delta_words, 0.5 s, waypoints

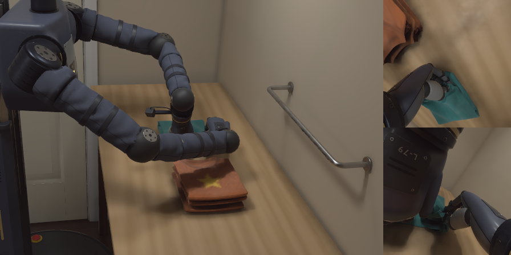R 115 823 1529, -14 81 57, -5 -58 81, 0, tips 15 38 124, 21 53 126, 4 52 127, -12 47 122, -28 49 109. L -5 827 1507, -19 56 81, -26 -82 51, 0, tips 10 -50 120, 21 -57 126, 0 -59 127, -13 -51 122, -28 -51 109. Camera 864, 3 46 89, 100 -7 0

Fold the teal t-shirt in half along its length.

R left 1 up 18 away 9 tipnear 1t507542474i498473486m501485491r500500500l500500500 L left 2 up 16 away 8 tipnear 3t510470481i498524488m504517492r501501499l500500500
